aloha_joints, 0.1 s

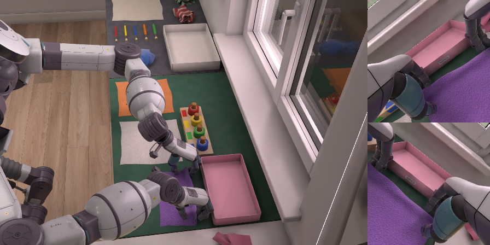R joints 131 64 -106 104 68 -47 38, 806 -330 31, 0 0 -100, 98 22 0, 31, tips 21 32 153, 30 84 155, 5 84 154. L joints 115 17 -86 97 44 -86 81, 786 -136 31, 0 0 -100, -100 0 0, 32, tips 21 -32 153, 30 -84 154, 6 -84 155. Torso joints 285. Base. Camera 675 -1175 1287, 7 72 -69, 100 -6 4
[2.014, 0.289, -1.493, 1.699, 0.762, -1.505, 1.405, 0.27, 0.021, -0.032, 0.153, 0.030, -0.084, 0.154, 0.006, -0.084, 0.155, 2.294, 1.112, -1.841, 1.810, 1.185, -0.827, 0.655, 0.26, 0.021, 0.032, 0.153, 0.030, 0.084, 0.155, 0.005, 0.084, 0.154, 0.285, 0.000, 0.000, 0.000]

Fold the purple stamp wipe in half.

[2.016, 0.289, -1.491, 1.700, 0.764, -1.507, 1.404, 0.27, 0.021, -0.031, 0.153, 0.030, -0.084, 0.154, 0.006, -0.084, 0.155, 2.297, 1.111, -1.839, 1.809, 1.188, -0.831, 0.653, 0.27, 0.021, 0.032, 0.153, 0.030, 0.084, 0.155, 0.006, 0.084, 0.154, 0.285, 0.000, 0.000, 0.000]
